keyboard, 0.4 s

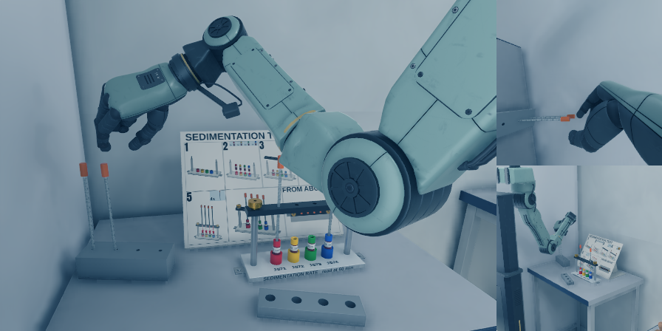R -229 125 570, -50 76 42, -74 -11 -66, 17, tips 19 31 148, 20 82 150, 8 52 89, -14 48 79. Base. Camera 394, 0 27 96, 100 -2 0

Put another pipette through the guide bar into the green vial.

> a28 f13 s3 q4 x1
